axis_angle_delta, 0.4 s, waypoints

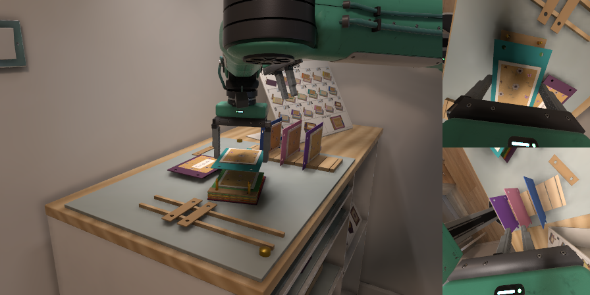R 555 20 194, -37 9 -92, 91 -14 -38, 22. L 531 296 84, 0 0 -100, 91 40 0, 104. Base. Camera 94 936 335, 59 -76 -29, -79 -61 0

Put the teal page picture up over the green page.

right position: 0.0 0.1 0.0
left position: -0.8 1.8 -1.8; rotation: 0.99 -0.11 0.05 0.6; gripper: 9.8
base: 0.0 0.0 0.0
